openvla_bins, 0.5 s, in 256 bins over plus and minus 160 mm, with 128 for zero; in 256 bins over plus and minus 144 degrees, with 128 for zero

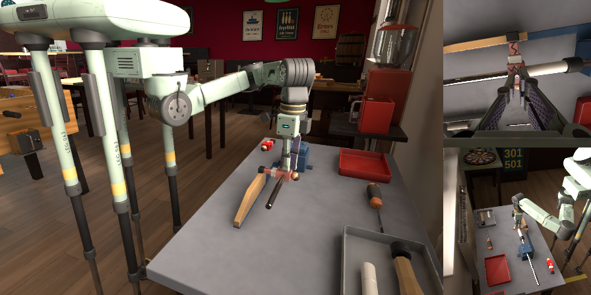R 184 46 697, 1 93 37, 56 -31 77, 8. Base. Camera 1177, -1 -93 -36

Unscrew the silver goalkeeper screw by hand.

128 126 134 127 75 107 11 128 128 128
